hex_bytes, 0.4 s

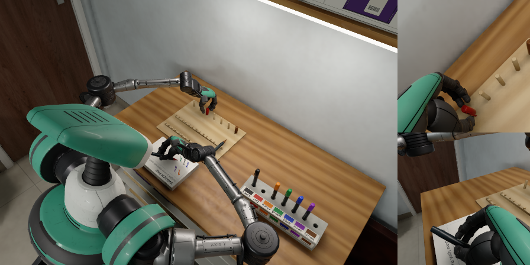R -128 900 678, -68 73 -6, -13 -4 99, 8, tips 15 34 124, 24 57 126, 7 57 126, -10 43 56, -22 42 51. L 53 926 960, -1 100 0, -81 0 -58, 23, tips 15 -28 124, 23 -66 125, 6 -65 125, -10 -40 66, -21 -39 60. Base. Camera 970, 1 75 66, 100 -2 0

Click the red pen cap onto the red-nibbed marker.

7B99657DF800800800FFF800800800800800800800800800800800800800800800803804814800800800EAA8027C880080084780180083E801800800800800800800800800800
